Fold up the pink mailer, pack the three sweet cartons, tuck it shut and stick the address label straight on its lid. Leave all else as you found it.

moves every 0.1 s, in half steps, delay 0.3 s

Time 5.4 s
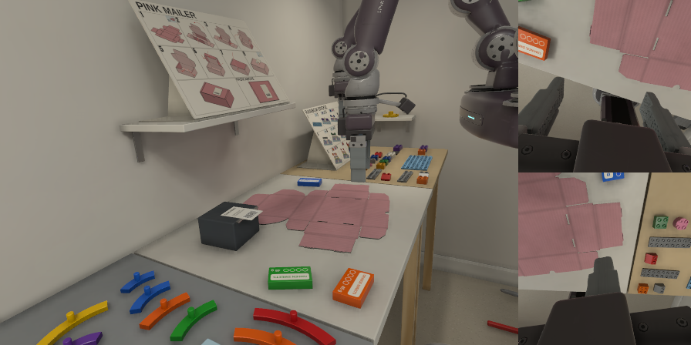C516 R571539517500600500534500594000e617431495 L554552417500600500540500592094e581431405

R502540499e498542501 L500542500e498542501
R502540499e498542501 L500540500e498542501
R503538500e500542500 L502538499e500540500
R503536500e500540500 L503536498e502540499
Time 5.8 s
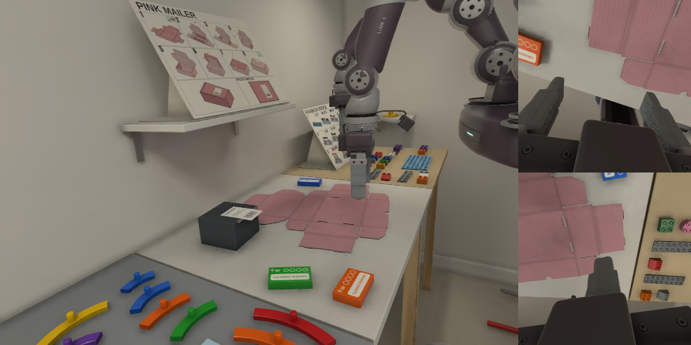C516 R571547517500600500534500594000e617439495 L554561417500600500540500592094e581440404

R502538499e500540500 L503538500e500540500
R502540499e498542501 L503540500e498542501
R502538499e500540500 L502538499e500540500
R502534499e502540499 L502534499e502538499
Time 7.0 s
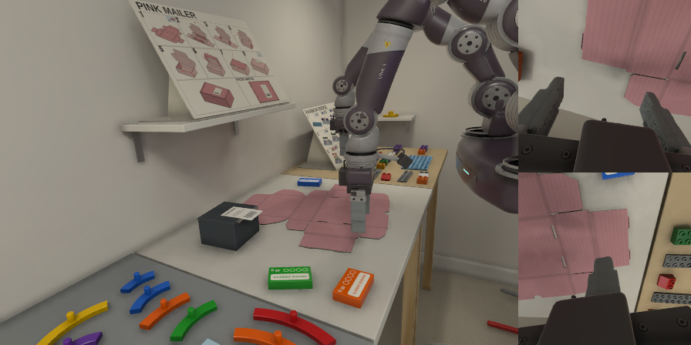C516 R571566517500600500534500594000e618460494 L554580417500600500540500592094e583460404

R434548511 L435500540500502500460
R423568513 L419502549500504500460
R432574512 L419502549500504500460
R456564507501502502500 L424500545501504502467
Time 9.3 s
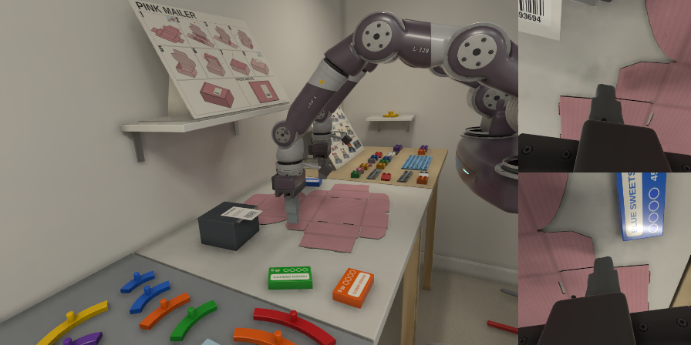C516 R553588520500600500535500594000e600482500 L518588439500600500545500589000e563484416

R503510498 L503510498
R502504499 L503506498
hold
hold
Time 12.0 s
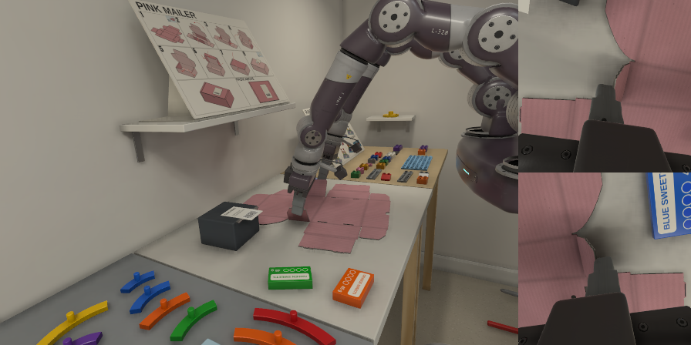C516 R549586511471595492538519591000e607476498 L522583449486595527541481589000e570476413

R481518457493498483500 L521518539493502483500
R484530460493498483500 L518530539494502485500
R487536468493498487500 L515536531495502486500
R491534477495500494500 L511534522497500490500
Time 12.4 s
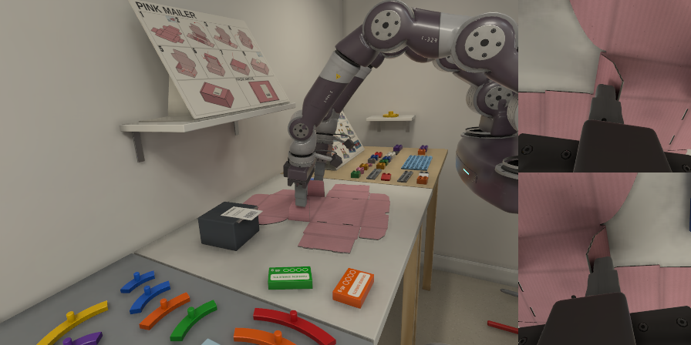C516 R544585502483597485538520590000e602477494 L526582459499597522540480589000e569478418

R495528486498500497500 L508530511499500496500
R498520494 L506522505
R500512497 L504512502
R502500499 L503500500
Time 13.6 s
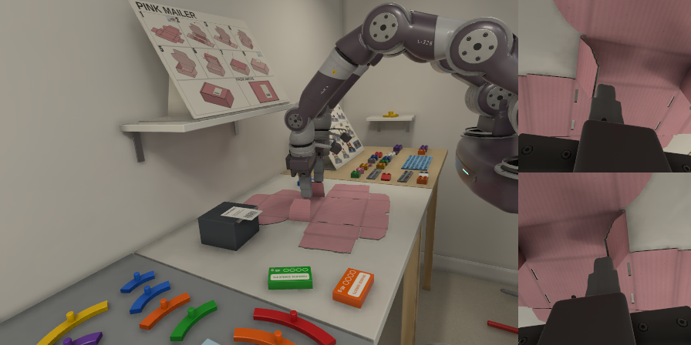C516 R546579495492598484540518590000e600477490 L532576462506598517539482590000e571478423

R597506509508502494500 L558504423491498501500
R597508514509502496500 L553508420491498501500
R594512518506502495500 L549510418492498503500
R594516521506502495500 L548512416492498503500
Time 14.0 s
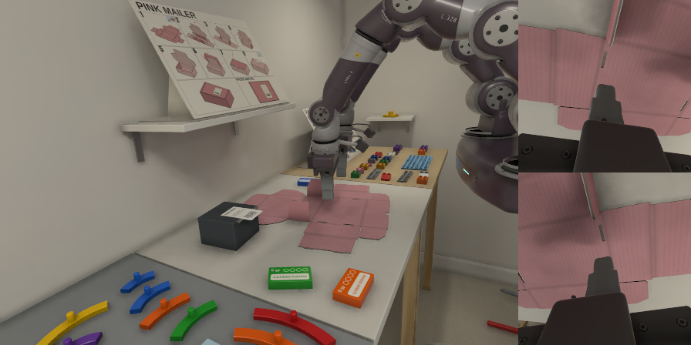C516 R565579496494599489542512590000e610467489 L544576447504599511537488592000e578467416

R590524522508502494500 L547522422491498501500
R581534516508502494500 L544534431491500501500
R555542507509502496500 L533542454491498501500
R527540500508502497500 L519540479492498503500
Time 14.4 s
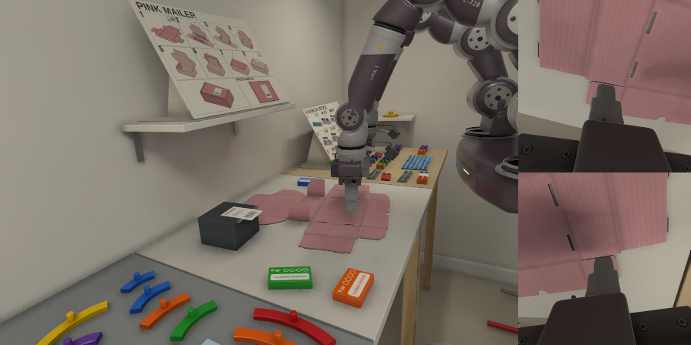C516 R585581500497600494544507590000e618462490 L555579430502600506536493593000e583462409

R510524497 L510524493
R504508499 L506508498
hold
hold
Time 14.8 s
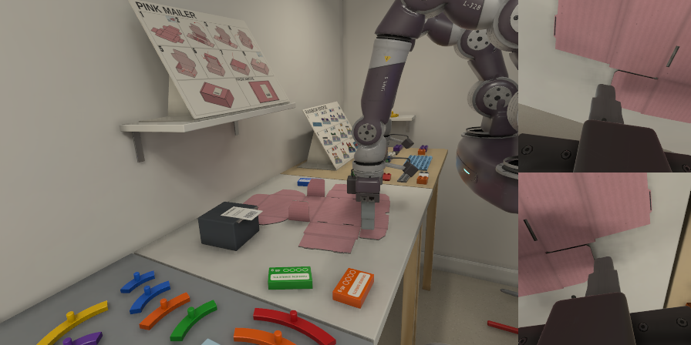C516 R595590502500600500545501589000e617465492 L560587422500600501535499594000e582464409

R502520496 L499520496498500501500
R503538493 L500540493
R501536494 L498536494
R500522497 L502520499500500500500
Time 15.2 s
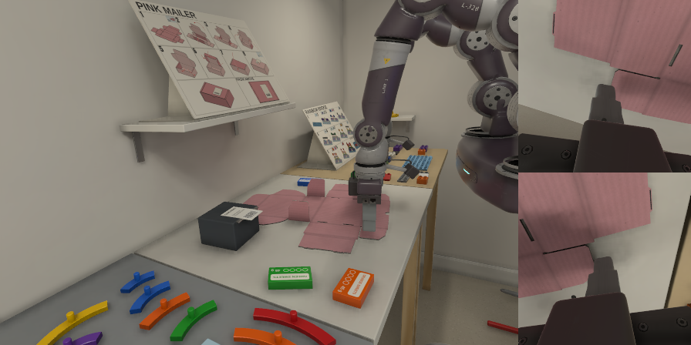C516 R595592501500600500545500589000e615467493 L561589421500600500535500594000e580466410

R501508492 L506508505
R503502498500500500510 L502492499
R502500499500500500505
R500498500
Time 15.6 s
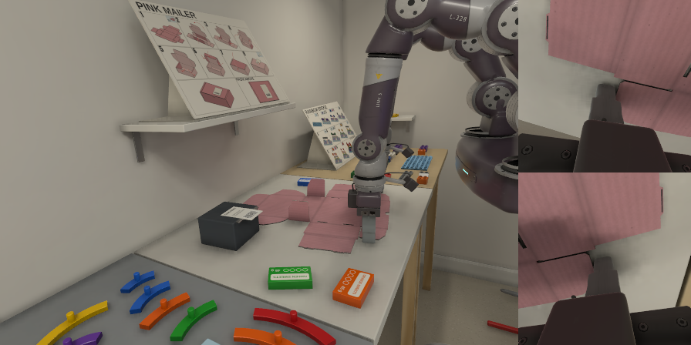C516 R595596501500600500545500589000e613470493 L560595421500600500535500594000e577471411

hold
hold
R500500497 L498500497
R500500497500502500500 L495502494500502500500
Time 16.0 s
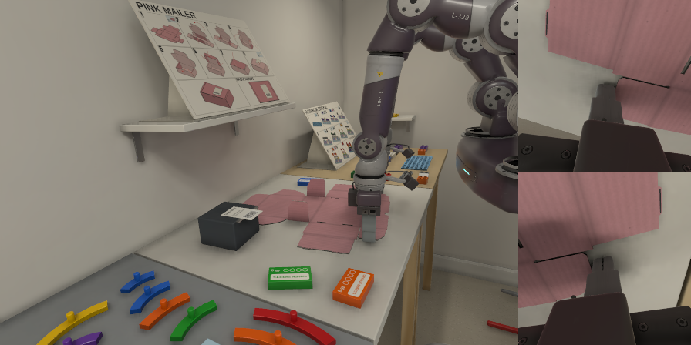C516 R595597501500600500545500589000e613471494 L560594421500600500535500594000e577470411

R500502497 L496502495
R500504497 L499504498
hold
hold
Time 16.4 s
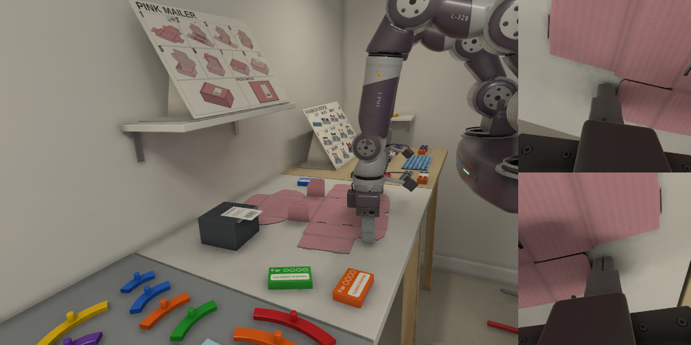C516 R595597501500600500546500589000e612471493 L559594420500600500536500593000e577470411

hold
L503500500
R499502496 L504502502
R497502490 L505502506
R498502487 L507502510
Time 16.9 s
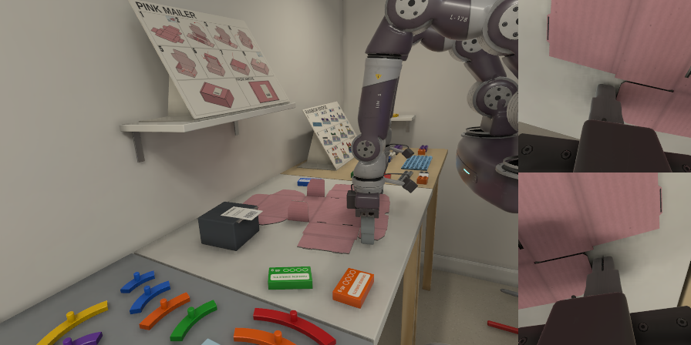C516 R595597501500600500546500589000e612471493 L559595420500600500536500593000e576471411

R500502490 L507504510
R501502494
hold
hold
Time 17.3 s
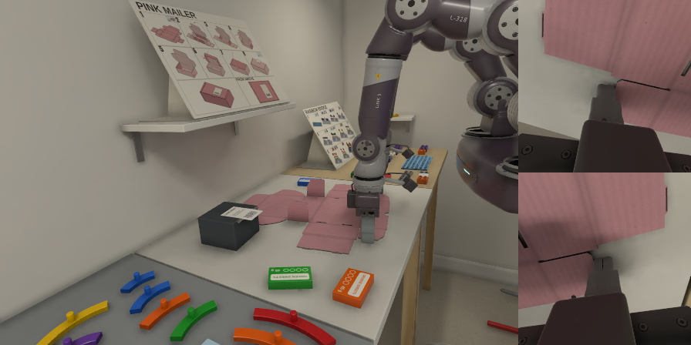C516 R595597499500600500546500589000e612471492 L560595421500600500536500593000e577471412

R501498494 L504500505
R501494494499502498500 L502494503500500497500
R501486494493502487500 L502486503497500485500
R500478493485500476500 L505478506492500471500
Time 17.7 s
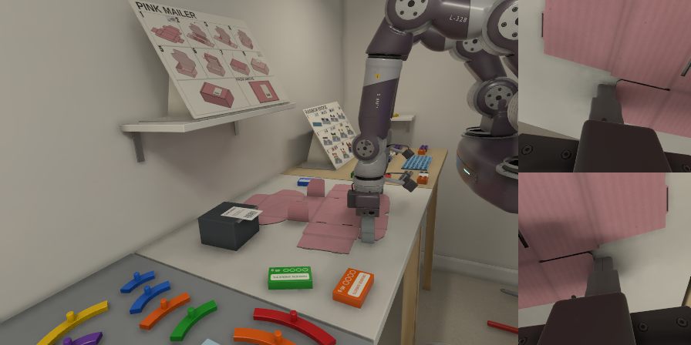C516 R595597499500600500546500589000e612471492 L560595421500600499536501593000e577471412

R496474488482500468500 L507476510488500467500
R494472485481500470500 L508474514491502467500
R492472481477492485500 L508472519503508473500
R490474480475486503500 L508472521520512483500
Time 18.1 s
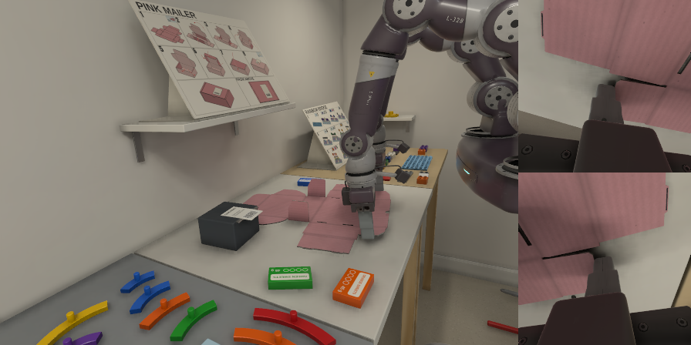C516 R595593498513599494546499589000e611470492 L560592422513599494537501593000e576471412

R490474473475496513500 L513474525527504490500
R487476465477508519500 L516476533529492496500
R484480457487508519500 L519480540522492504500
R480482455500504517500 L522484544514494512500
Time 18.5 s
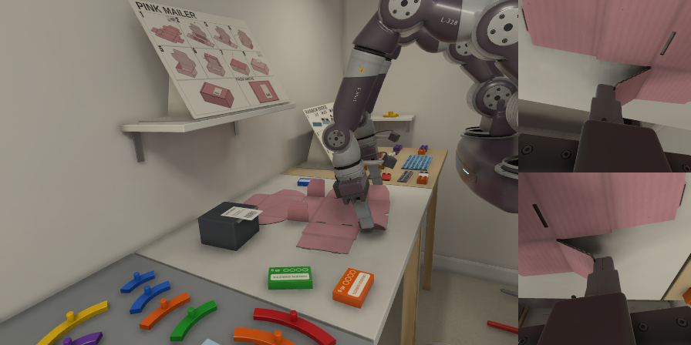C516 R593588495521596481540510591000e610470494 L561586425528596497542490590000e574471412

R482492454506502518500 L523492545509496516500
R482504454506502518500 L522504544507498517500
R481518457507502517500 L520518542507498517500
R482530461507502517500 L518530539509498516500
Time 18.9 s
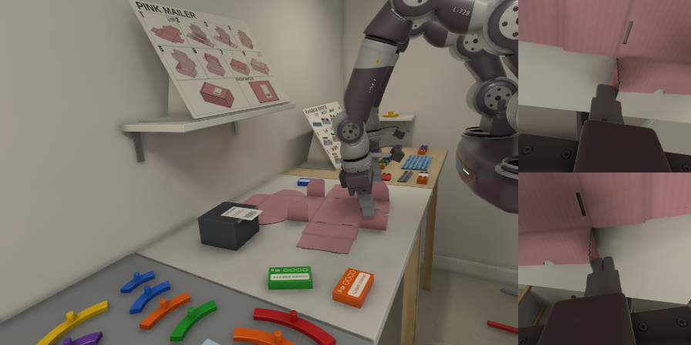C516 R589584486507596474542520589000e614465491 L565582434523596512539480590000e579466410

R488534469505502514500 L514534529507498513500
R491532477503502510500 L510532520504500509500
R495528486 L507528513504500505500
R498522494 L505522504
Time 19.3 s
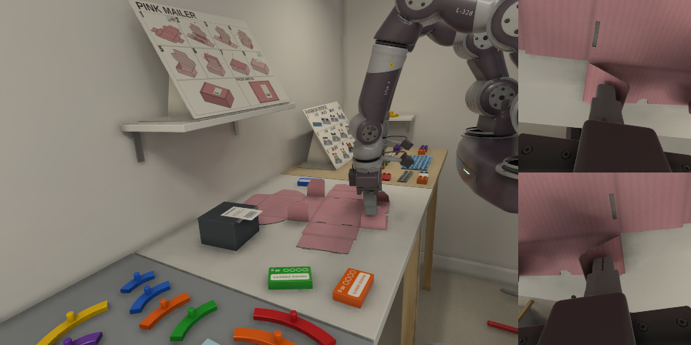C516 R585589477495598480541520589000e614466484 L570587443512598517540480589000e584467415

R500512497 L503512500
R502500499 L503500500
R502472499 L502472499
R502444499 L498446501501504502500
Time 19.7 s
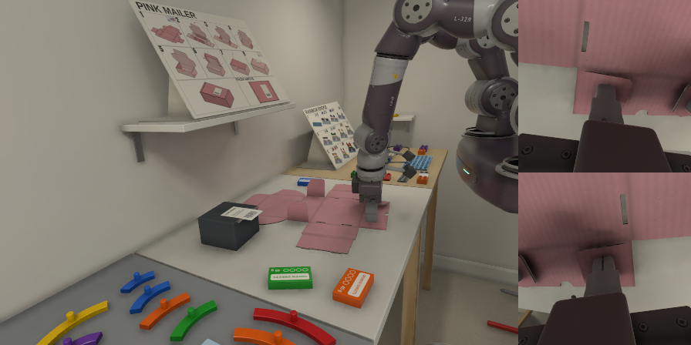C516 R584595475492598481541521589000e613471482 L571593445509598519540479589000e584472418

R503430498 L491436509502528506500
R504432499501496502500 L485440516504552509500
R505454504504476502500 L474458529505564511500
R507480507505454504500 L466476542507564513500
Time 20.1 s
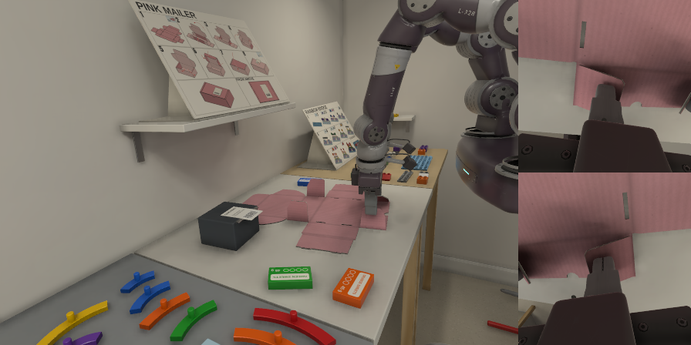C516 R584587475491598481540521589000e615467481 L570585445508598519544479587000e586467417

R507492510506442505500 L463486551507564513500
R508492511507440507500 L465492555507564513540
R511492509507442507500 L470496554507564513540
R513494508507442507500 L475502555508564514540
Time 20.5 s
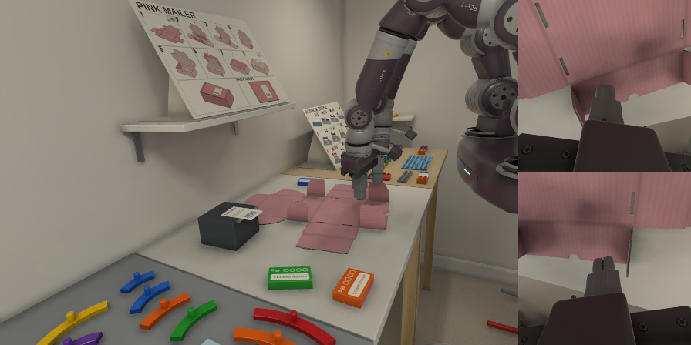C516 R585579476493598482518519596000e621459480 L564578453509598519580482557000e588464416

R511494509507442507500 L487512554508564514540
R508494511507440507540 L500524554508564514540
R508496511507442507540 L509532553508564514525
R510496510507442507540 L512532551507560513500
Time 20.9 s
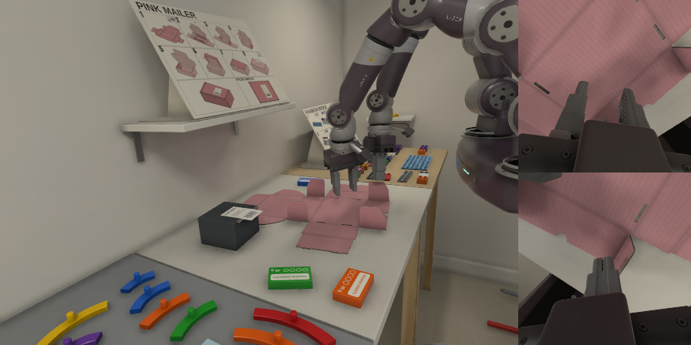C516 R587577478495599484474514595000e623459480 L558578465509598520599489512055e585468422

R510496510507442507539 L512526541506544508500
R510498510507442507500 L509520530504526505500
R507500507507442507500 L505510514502510503500
R506500505507446507500
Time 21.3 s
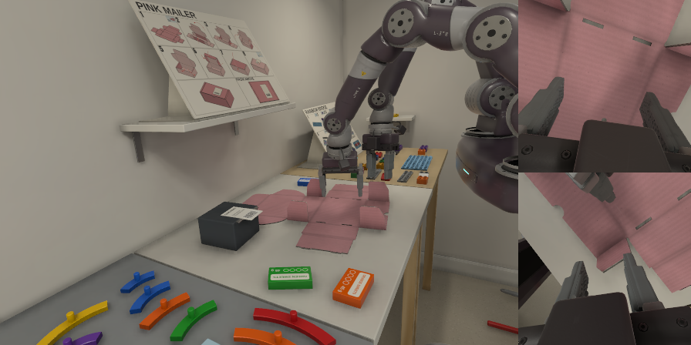C516 R589577481496599488430506571074e626458481 L559585477509598520593498463094e584477431

R504500502505466504500
hold
L502498499
hold
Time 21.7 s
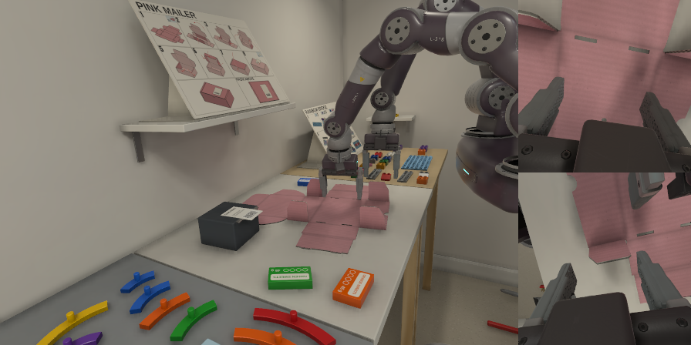C516 R590577483495599490410500543075e627458480 L560586479509598520591500459094e584479432

R502502499 L502502499
R498524497 L500516500
R495548496 L499532498
R496558498 L499532498
R497552500 L499522498
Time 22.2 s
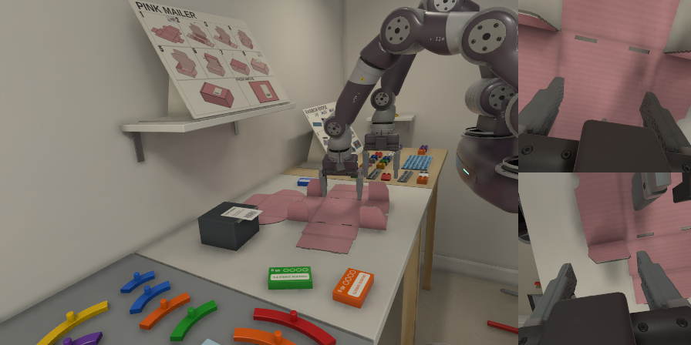C516 R590577483496599491409500541075e627458480 L560587479509598520591500459094e584479432

R496534501 L502516499
R489514505 L503514498
R483496507 L503518498
R480484510 L503522498
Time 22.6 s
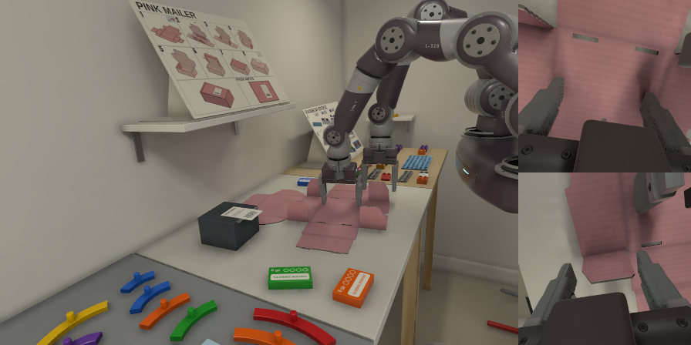C516 R588589483496599490409500541075e619466482 L559593479509598520591500459094e582483434

R478476511 L503524498
R472474513
R468474513
R465472516
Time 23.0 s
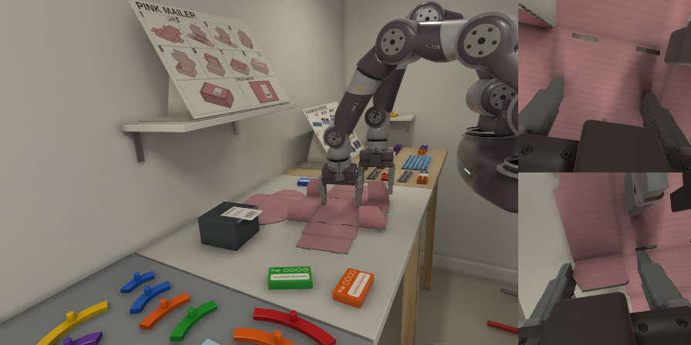C516 R586589484496599490409501541076e616468483 L559593479509598520591500459094e582484434

R458476518
R457480519
R454488521
R454496521
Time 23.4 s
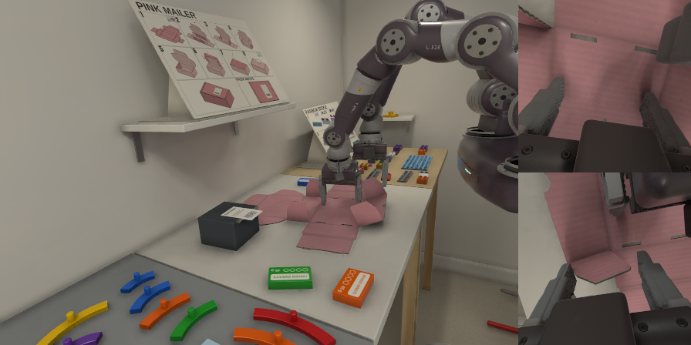C516 R582583486497599490409501541076e617465483 L559593479509598520591500459093e582484435

R455504520 L506520498
R461510518 L506516498
R471514514 L504512499
R480516510 L504504499502502499467
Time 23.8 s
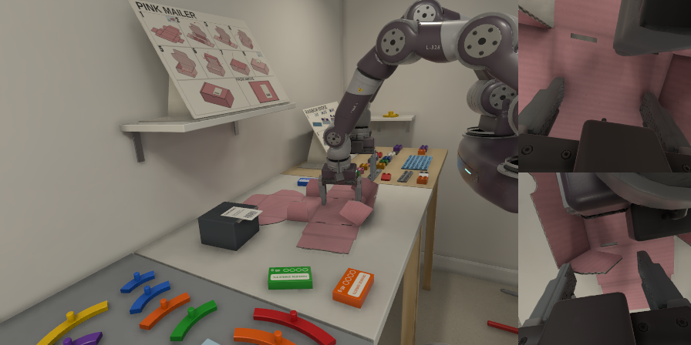C516 R573580489497599490409502541076e615466485 L559593479509598520591500459093e582484435

L504480499
L506450498500500500460
L508424497501500502468
L517420493
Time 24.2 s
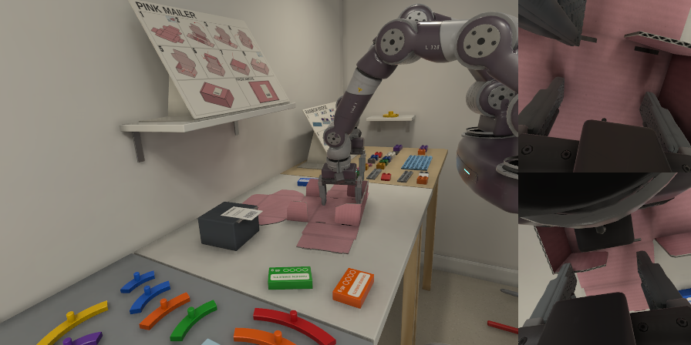C516 R567581492497599490409501541075e611468487 L559593479509597520591500459089e582484434

L535434484
L554456476
L563486472
L562516473
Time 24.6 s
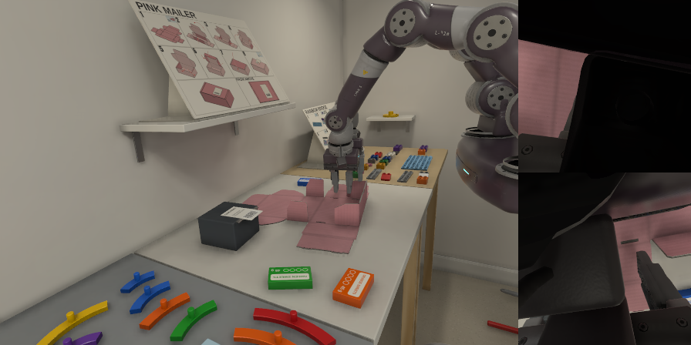C516 R566581493497599490409501541075e611469487 L561580478509597521591501459028e586474430

L539548482
L516568491499500498492
L505558496
L502536499500500500492
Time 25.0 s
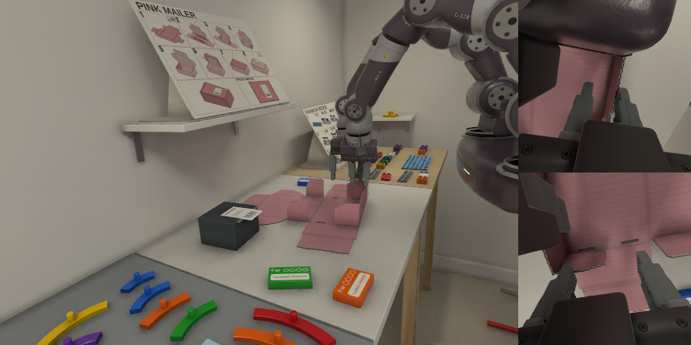C516 R566581493496599490409501541075e611469487 L573576473509597521591501459028e594467426

R504510499 L502518499
R503506500 L502506499500500500488
R491484504
R477462512
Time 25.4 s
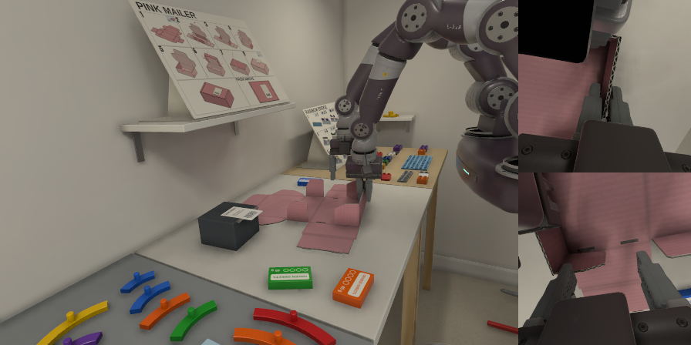C516 R566581493497599490409501541075e611469487 L575588472509597520591500459012e591474430

R454464521 L502504499
R437486528 L502506499
R427498533
R430502533
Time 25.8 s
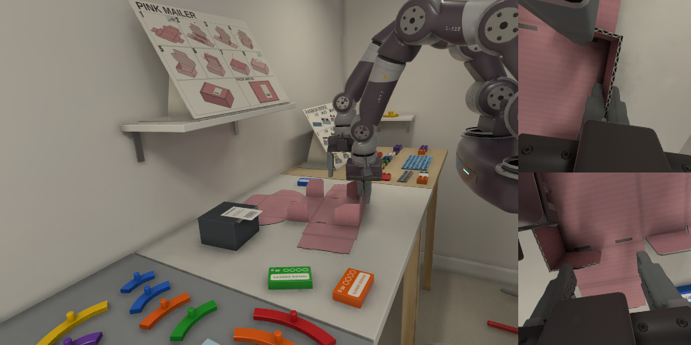C516 R562576495496599490409500541075e611468487 L575589472509597521591500459007e591475430

R443500527
R460500519
R480498510
hold
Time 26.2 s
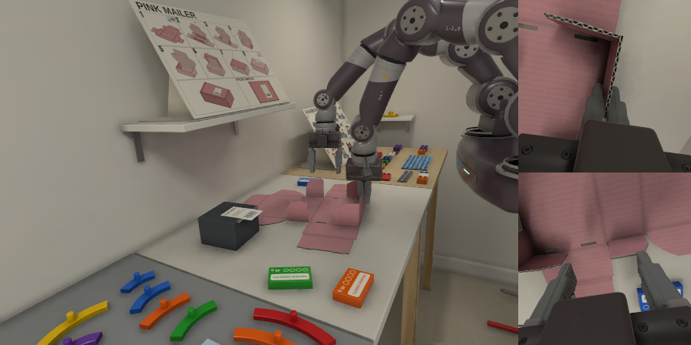C516 R549576501496599490409501541075e604474490 L575589472509597521591500459007e591475430

hold
hold
R498532497
R495560496
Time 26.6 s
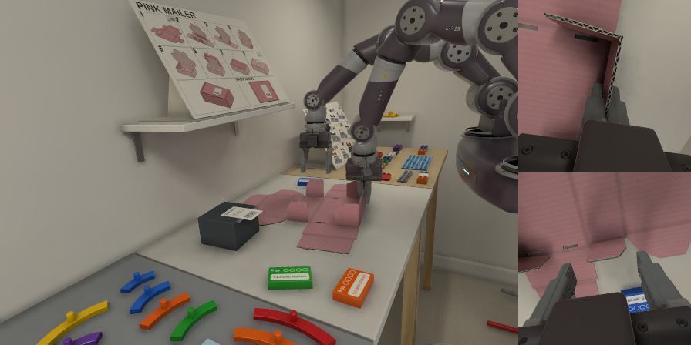C516 R544576503496599490409500541075e601478492 L575589472509597521591500459007e591475430

R494566499
R499556498
R506534495
R515514494
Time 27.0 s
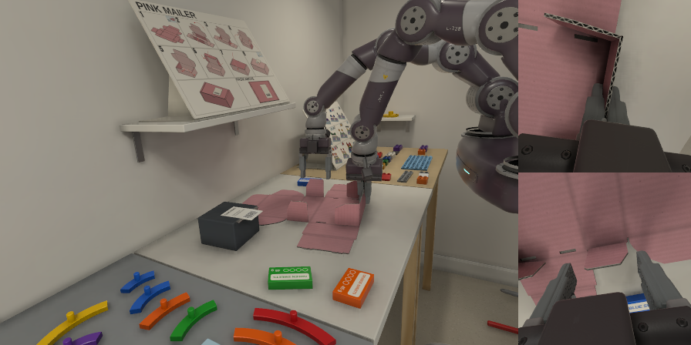C516 R543582503496599490409500541075e599482492 L575589472509597521591500459007e591475430

R519496492
R519484492
R522478489
R526478488
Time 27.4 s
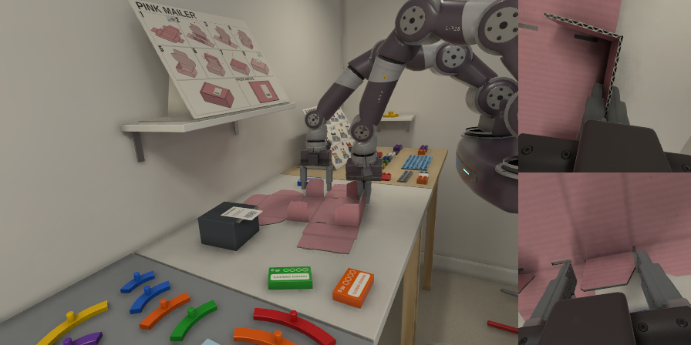C516 R544591502496599490409500541075e597486492 L575589472509597521591500459007e591475430

R532476487
R535476484
R540480481 L498506501
R546486479
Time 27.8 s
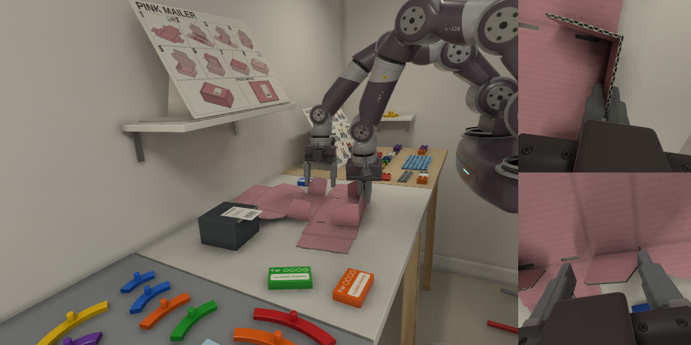C516 R547586501494599491409498541076e600481491 L575589472510597520591499458007e591475430

R551494478
R552502477
R548510478
R545518480
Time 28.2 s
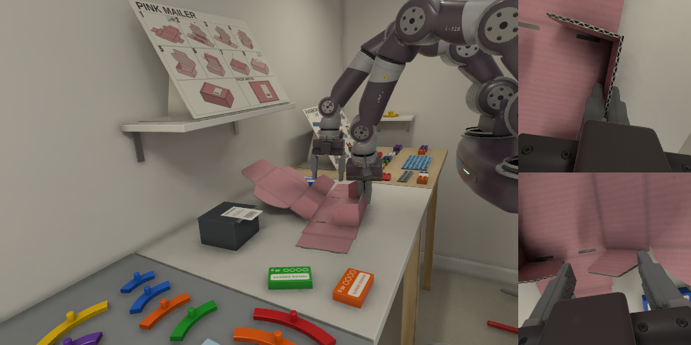C516 R553580498493599492409497541076e606474489 L575589472510597520591499458007e591475430

R539522482
R531526485496500491486
R519526489
R508526494
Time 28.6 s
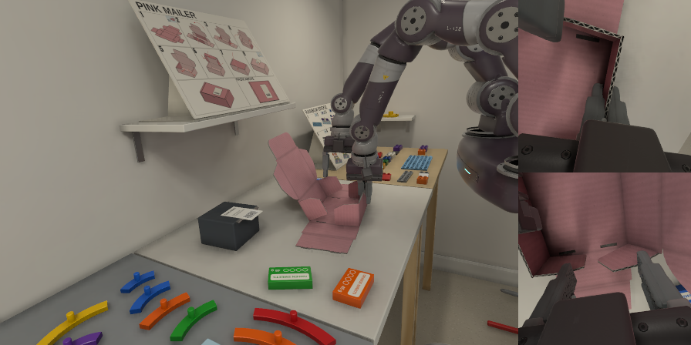C516 R562579495492599492409496541075e611469487 L576589472510597520591500458007e591475430

R503522498
R502524496 L497504502500498500513
L497496502
R500524497498500497500 L498476501500494500500
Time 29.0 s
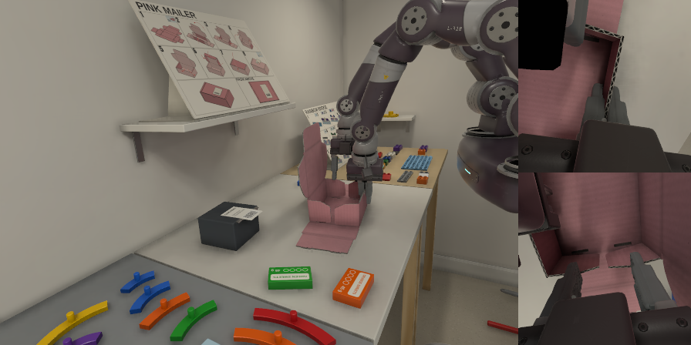C516 R565581493494599492409498541060e612469486 L576589472510597520591500458007e591475430

R499524496 L498442501497480500500
L494416499494466499500
L486412488493458497500
L477422472494456495500
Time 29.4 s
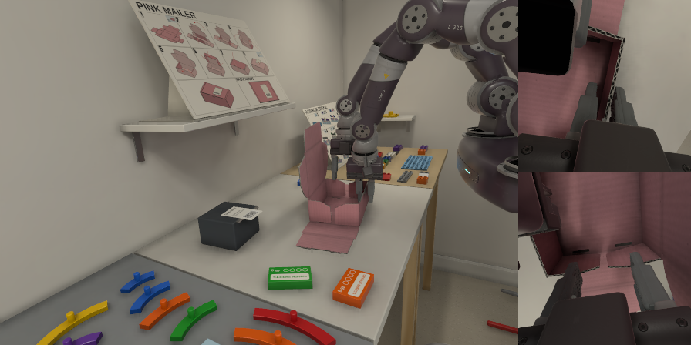C516 R566581493494599491409498541060e611469486 L576587472509597521591500459020e592474430

L461452446494456495500
L447486427492456496480
L443502421492456496500
L440504417493456497500
